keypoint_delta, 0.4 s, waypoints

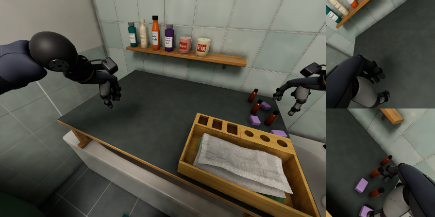R 464 293 372, 0 100 1, 14 -1 99, 74, tips 15 2 124, 24 92 125, 6 92 125, -10 40 66, -21 39 60. L -181 269 360, -1 100 0, -19 0 -98, 26, tips 14 -26 124, 21 -68 125, 4 -68 125, -13 -68 122, -28 -70 109. Base. Head 0 40. Camera 461, 0 64 76, 100 0 0

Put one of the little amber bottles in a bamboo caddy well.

R526500465494501504502501494t500500500i500500500m500500500r500500500l500500500 L506500503499500495502501503t500500500i500501500m500501500r500501500l500501500 B511500523 E501501
